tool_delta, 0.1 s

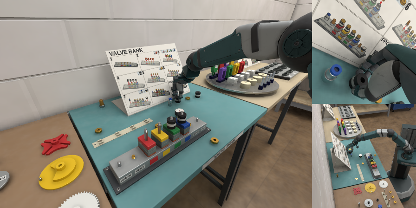R 108 334 689, 0 100 1, -32 -1 95, 21, tips 14 26 125, 24 61 126, 6 64 125. Base. Camera 360, -1 47 88, 100 2 0

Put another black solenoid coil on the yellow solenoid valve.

R500500498500500500485t502510498i499494498m500497498 B500500500
